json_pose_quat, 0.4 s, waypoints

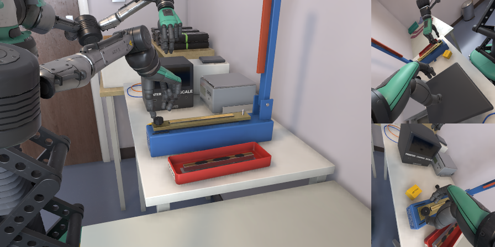R 427 -98 122, 0 1 -100, 72 70 1, 44, tips 15 18 124, 24 76 125, 6 77 125, -10 41 66, -22 39 59. L 513 239 221, 1 0 -100, -1 100 0, 54, tips 15 -12 124, 24 -81 125, 6 -82 125, -10 -40 66, -22 -39 60. Base. Camera 322 -802 406, 22 88 -42, 97 -25 -1
{"right": {"position": [0.427, -0.098, 0.122], "rotation": [0.003, -0.388, -0.922, -0.007], "gripper": 0.044, "thumb": [0.015, 0.018, 0.124], "index": [0.024, 0.076, 0.125], "middle": [0.006, 0.077, 0.125], "ring": [-0.010, 0.041, 0.066], "little": [-0.022, 0.039, 0.059]}, "left": {"position": [0.513, 0.239, 0.221], "rotation": [0.004, -0.004, 1.000, 0.000], "gripper": 0.054, "thumb": [0.015, -0.012, 0.124], "index": [0.024, -0.081, 0.125], "middle": [0.006, -0.082, 0.125], "ring": [-0.010, -0.040, 0.066], "little": [-0.022, -0.039, 0.060]}, "base": [0.000, 0.000, 0.000]}

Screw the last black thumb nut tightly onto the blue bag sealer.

{"right": {"position": [0.491, -0.058, 0.137], "rotation": [0.033, -0.427, -0.903, -0.022], "gripper": 0.049, "thumb": [0.015, 0.015, 0.124], "index": [0.024, 0.079, 0.125], "middle": [0.006, 0.078, 0.125]}, "left": {"thumb": [0.015, -0.011, 0.124], "index": [0.024, -0.082, 0.125], "little": [-0.021, -0.039, 0.060]}}
